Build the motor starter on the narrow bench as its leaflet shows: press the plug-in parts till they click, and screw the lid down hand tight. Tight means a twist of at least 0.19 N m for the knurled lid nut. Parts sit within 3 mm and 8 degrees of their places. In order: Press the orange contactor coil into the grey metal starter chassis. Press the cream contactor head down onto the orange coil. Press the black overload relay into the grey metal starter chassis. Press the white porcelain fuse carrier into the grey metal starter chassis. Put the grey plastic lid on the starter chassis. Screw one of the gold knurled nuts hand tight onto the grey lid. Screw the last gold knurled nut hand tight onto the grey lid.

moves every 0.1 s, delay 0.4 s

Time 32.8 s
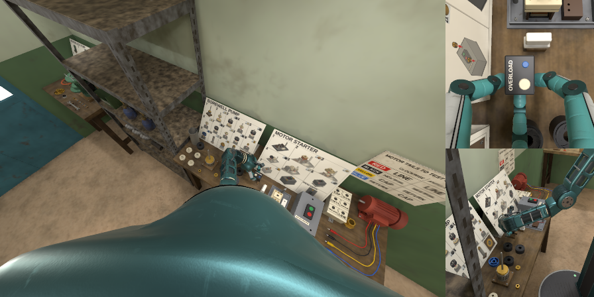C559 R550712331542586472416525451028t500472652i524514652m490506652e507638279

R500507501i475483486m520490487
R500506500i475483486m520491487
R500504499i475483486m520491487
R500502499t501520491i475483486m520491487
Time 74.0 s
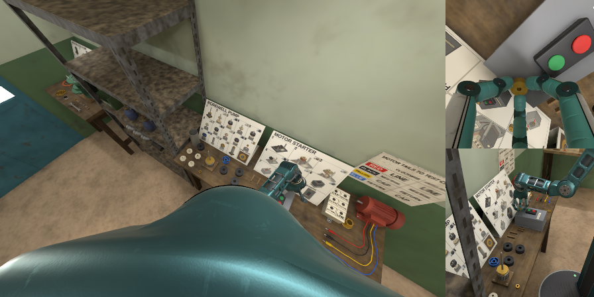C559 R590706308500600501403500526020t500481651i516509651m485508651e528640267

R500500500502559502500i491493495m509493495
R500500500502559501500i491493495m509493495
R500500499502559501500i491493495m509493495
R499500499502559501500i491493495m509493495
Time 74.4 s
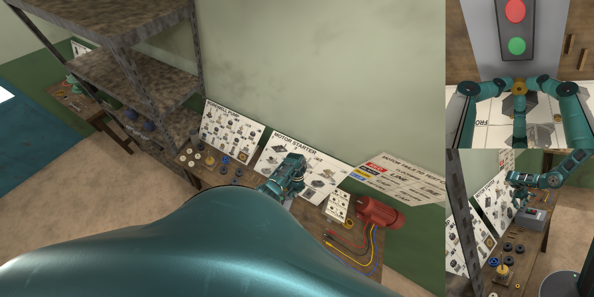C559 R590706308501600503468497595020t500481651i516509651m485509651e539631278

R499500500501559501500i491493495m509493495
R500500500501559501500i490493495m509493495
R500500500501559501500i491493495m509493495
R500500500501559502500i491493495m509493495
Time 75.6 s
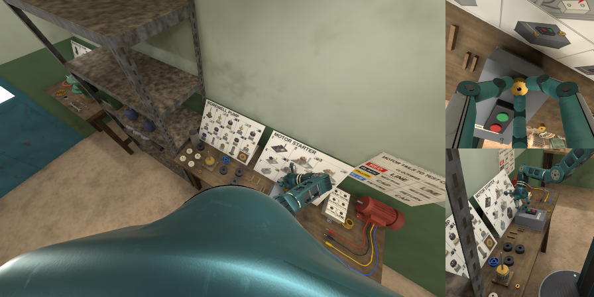C559 R590706307501600499574498433020t500481651i516509651m485509651e546632266

R499501500500553499500i490493495m509492495
R499501500500546499500i490493495m509493495
R499501501500535499500i490493495m509492495
R499501501499522499500i490493495m509492495
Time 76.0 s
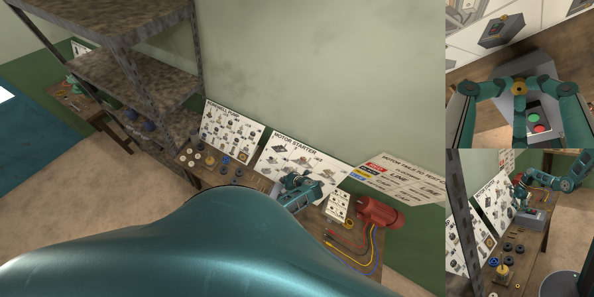C559 R590706308499600500496500400020t500481651i516509651m485508651e533640258

R500501500499510499500i490493495m508492495
Ri490492495m508493495
Ri490492495m508492495
Ri490492495m508492495
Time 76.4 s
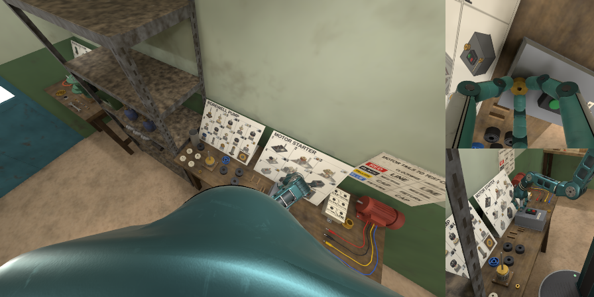C559 R590706308500600501435501424020t500481651i516509651m485508651e525643257

R500500500499498500500t500505498i495496497m505496497
R500499500499495500500t500501500i499500500m501500500
R501499500500485500500t500499500i501500500m499500500
R501499500500469500500t500499500i501501500m499501500
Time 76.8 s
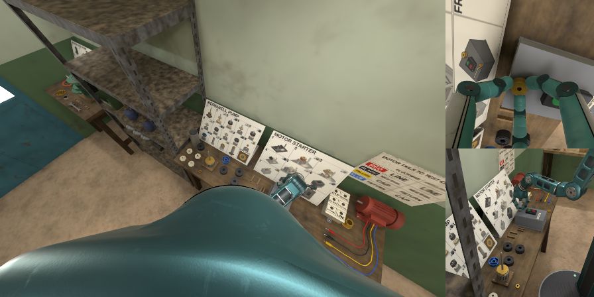C559 R590706308500600501428501431020t500481651i516509651m485508651e524643257

R500500500500456500500t500498500m499501500
R500500500500448500500
R501500500500444500500
R502500501500442500500t500501499
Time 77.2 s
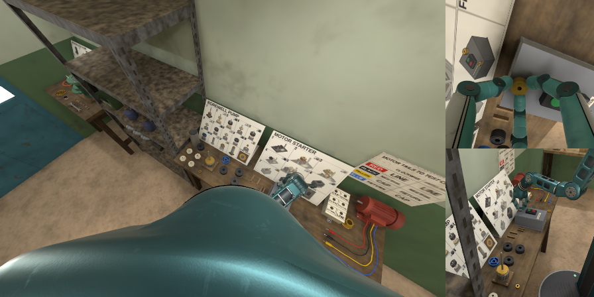C559 R590705308500600500436500423022t500479652i517510652m484509651e524643256

R501500501499441500500
R500499500499441500500
R500499500498440500500
R500499500498440499500m501500499
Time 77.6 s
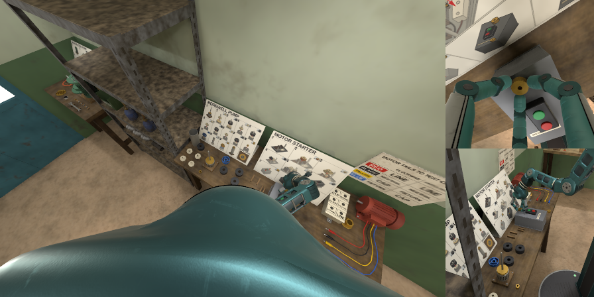C559 R590705308501600500493500400025t500478652i518511652m483510651e533640259

R500499500498441498500
R500499500499441498500
R500499500499441498500
R500499500499441498500
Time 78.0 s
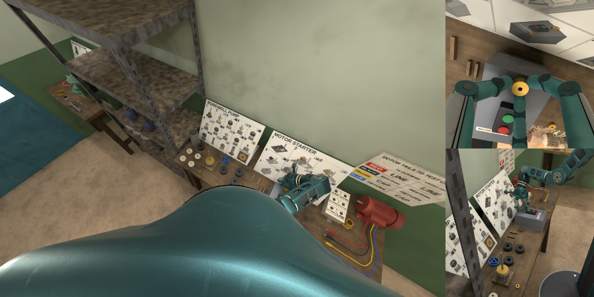C559 R590705308502600500580498440025t500479651i518510651m483510651e547632266

R500500499499441498500
R500500499499440499500
R500500500498440499500m502499500
R501501500497440499500
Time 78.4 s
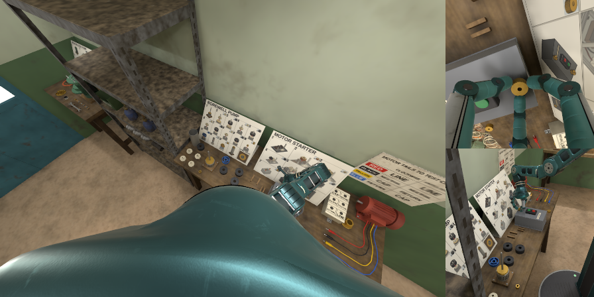C559 R590705308505600503597495523025t500479651i518510651m482510651e553623276

R500501500497440499500
R500501500497440498500m502499499
R500501500497441497500m502499499
R501500500498441497500m502499499
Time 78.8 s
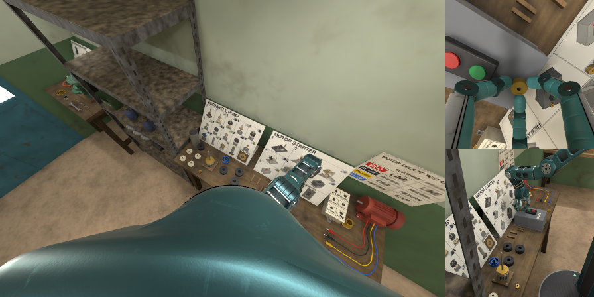C559 R590705308501600506544494590025t500479651i518510651m482510651e549623280

R501500500499440497500m502499499
R501500500500440497500
R500500499500440497500t500501501m502499499
R501500499501443498500
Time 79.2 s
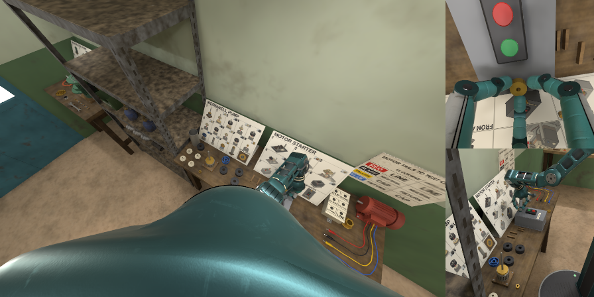C559 R590705308498600502459497591025t500478651i518510651m483510651e539632277

R501500500501446498500
R501499500501453498500t500502499
R501499500501462498500
R502499500501476499500
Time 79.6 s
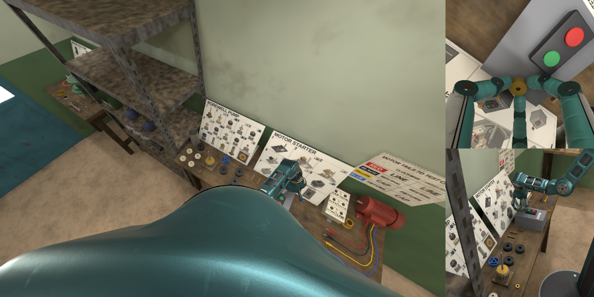C559 R590706308498600500403498526025t500478651i518510651m484509651e528640266

R501500500501490499500m501500500
hold
hold
Rt500497500i502501501m498501500
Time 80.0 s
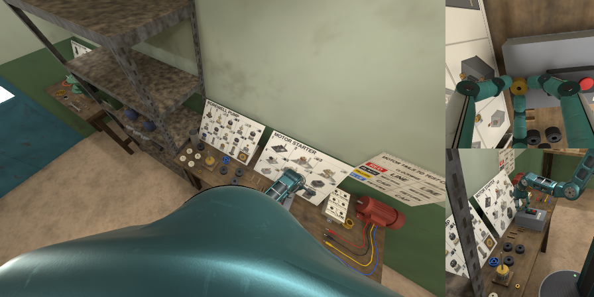C559 R590705308500600499409499458024t500479652i518510651m484509651e524643259

Rt500495500i505503501m497502499
Rt500495500
Ri504502501m497502500
Rt500499501m494503502
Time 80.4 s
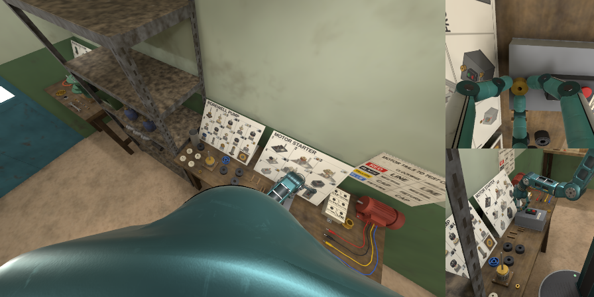C559 R590705308500600500413500450024t500479651i518510651m484509651e523643258

Rt500499501i501501500
hold
hold
Rm500500501
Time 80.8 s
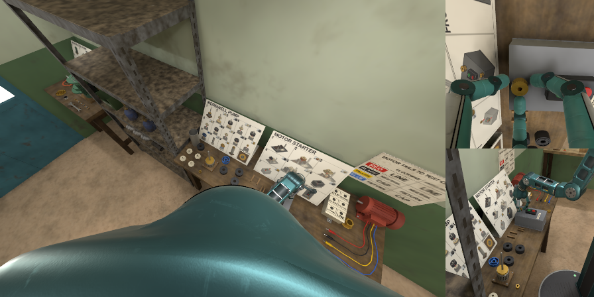C559 R590705308500600500413501450033t500474651i522513652m481511650e523643258

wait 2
Rt500504500i496498500m504498500
R500500500500501501500m505497500
R500500500500502501500t500505500i496498500m505497500
R500500500500503500500t500504500i496497500m505497500
R500500500500507500500t500504500i496497500m505497500
R500500500500514500500t500504500i496497500m505497500
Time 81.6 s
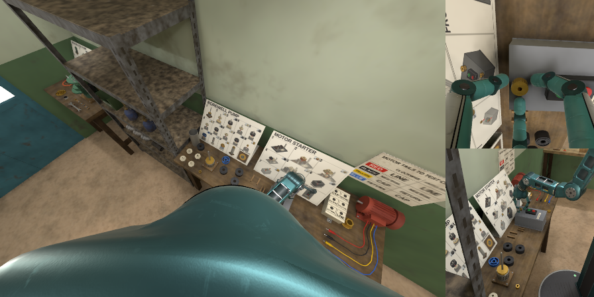C559 R590705308500600500413501450036t500474652i523513652m477513653e523643258

R500500500499528500500t500499500i495497500m505497500
R500500500499542500500t500502499i496498498m505497498
R500500500499551500500t500507497i492495496m509495495
R501500501500556500500t500512495i488493493m514492491
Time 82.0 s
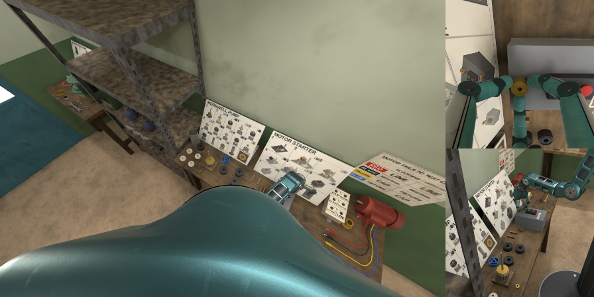C559 R590705308500600500410500456024t500480652i518510653m483510653e523643258

R501500500500558500500t500512494
R501499500500559500500m513492492
R501499500500559501500t500511495m513492492
R501499500501559501500i489493494m513491493
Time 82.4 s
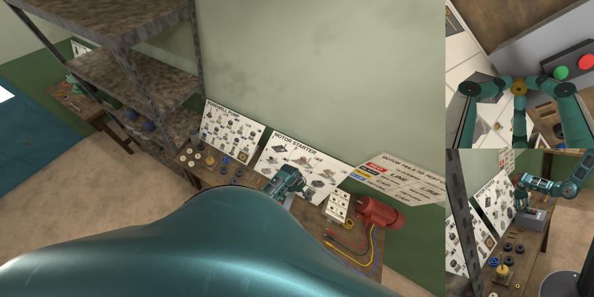C559 R590706308499600500400499500021t500479653i516509653m484509654e526641264

R500498499502559501500m513491493
R500498499502559501500
R500498499502559501500i489493494m513491492
R500498499503559500500i489493494m513491492
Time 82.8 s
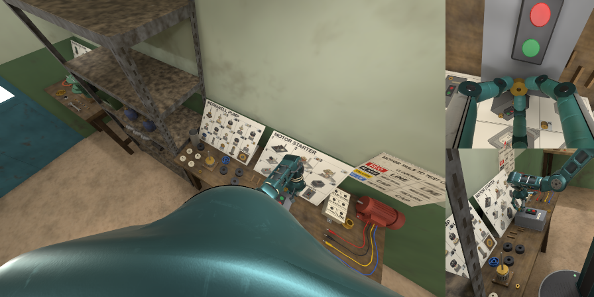C559 R590706308500600501444499583019t500481652i515509652m485509652e536634275

R499498499502559500500i489493494m513491492
R499498499501559501500i489493494m513491492
R499498499501559501500i489493494m513491492
R499499500501559501500i489492493m513490492
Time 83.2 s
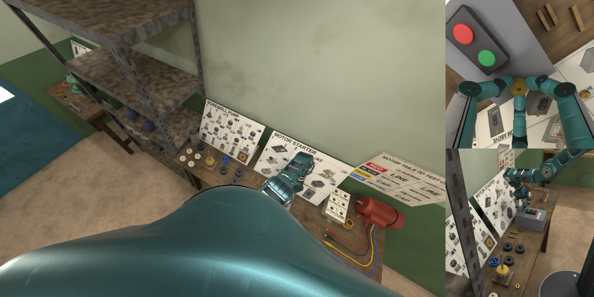C559 R590706308502600504528496596020t500481652i515509652m485509653e548624281

R500499500501560502500i489492493m513490492
R500499500502560502500i489492493m513490492
R500499500503560502500i489492494m512490493
R500499500503560502500i489492494m512491493
